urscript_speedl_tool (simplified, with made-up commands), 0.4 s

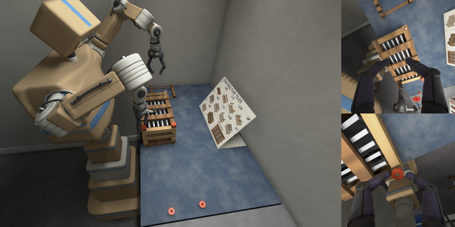R -140 642 593, 0 100 0, -32 0 -95, 36, tips 0 -27 146, 0 26 147. L -79 471 897, 0 100 0, 98 0 -21, 34, tips 0 26 146, 0 -25 146. Base. Camera 821, 1 68 74, 100 -2 0

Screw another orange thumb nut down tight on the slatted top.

right: speedl(in_tool([0.000, 0.001, 0.001, 0.01, 0.00, -2.19]), a=5)
right: rq_move(183)
right: set_thumb([0.000, 0.000, 0.000])
right: set_index([0.000, 0.000, 0.000])
left: speedl(in_tool([0.000, 0.000, 0.000, 0.00, 0.00, 0.00]), a=5)
left: rq_move(186)
left: set_thumb([0.000, 0.000, 0.000])
left: set_index([0.000, 0.000, 0.000])
set_base([0.000, 0.000, 0.000])
